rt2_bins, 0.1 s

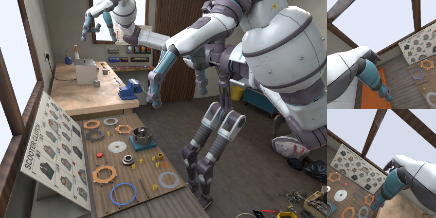R 725 -185 561, 0 0 -100, 100 0 0, 85, tips 21 -14 152, 22 129 153, 9 55 93. L 707 439 508, 0 0 -100, -100 0 0, 119, tips 22 14 152, 30 -130 154, 6 -130 154. Base. Camera 953 734 647, -51 -74 -44, -84 53 8

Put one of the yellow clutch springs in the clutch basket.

0 128 128 128 128 128 128 72 128 128 128 128 128 128 128 128 128 128 128 128 128 128 128 4 128 128 128 126 128 128 128 142 126 128 128 128
